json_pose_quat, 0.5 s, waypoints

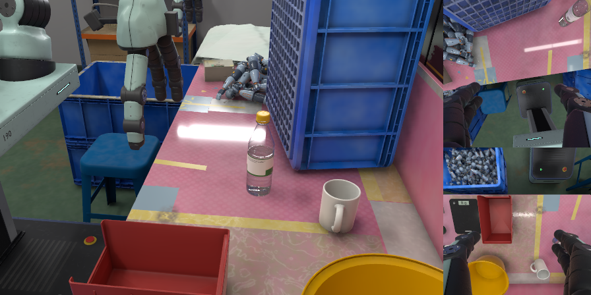R 624 -410 339, 3 0 -100, 6 100 1, 145, tips 0 -85 177, 15 83 179, -15 83 179. L 572 169 347, 0 0 -100, -10 -100 0, 145, tips 0 85 177, 15 -83 178, -15 -83 178. Camera 792 -991 613, -9 86 -50, 99 10 1
{"right": {"position": [0.624, -0.410, 0.339], "rotation": [0.015, 0.031, 0.999, 0.003], "gripper": 0.145, "thumb": [0.000, -0.085, 0.177], "index": [0.015, 0.083, 0.179], "middle": [-0.015, 0.083, 0.179]}, "left": {"position": [0.572, 0.169, 0.347], "rotation": [0.000, 0.999, -0.048, 0.000], "gripper": 0.145, "thumb": [0.000, 0.085, 0.177], "index": [0.015, -0.083, 0.178], "middle": [-0.015, -0.083, 0.178]}}

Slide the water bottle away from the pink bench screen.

{"right": {"position": [0.632, -0.369, 0.304], "rotation": [0.126, 0.262, 0.956, 0.044], "gripper": 0.114, "thumb": [0.000, -0.070, 0.176], "index": [0.015, 0.063, 0.178], "middle": [-0.015, 0.063, 0.178]}, "left": {"position": [0.589, 0.128, 0.345], "rotation": [-0.001, 0.928, -0.373, -0.001], "gripper": 0.113, "thumb": [0.000, 0.070, 0.177], "index": [0.015, -0.062, 0.178], "middle": [-0.015, -0.062, 0.178]}}
